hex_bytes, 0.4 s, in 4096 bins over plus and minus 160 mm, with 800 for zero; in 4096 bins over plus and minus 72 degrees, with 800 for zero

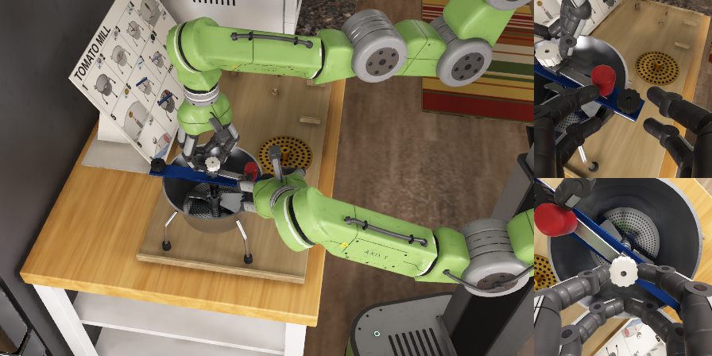R -109 806 749, 0 100 0, -87 0 -49, 21, tips 18 -17 146, 18 19 146, -18 6 142, -18 -5 142. L 2 820 692, -21 60 77, 96 0 27, 45, tips 18 30 146, 18 -31 146, -18 -30 146, -18 30 146. Base. Camera 1003, 0 76 65, 100 0 0

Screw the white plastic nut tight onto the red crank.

84E7718018047F4D12F2F800800800800800800800800800800800800800800800800800800A6E800800800800800800800800800800800800800800800
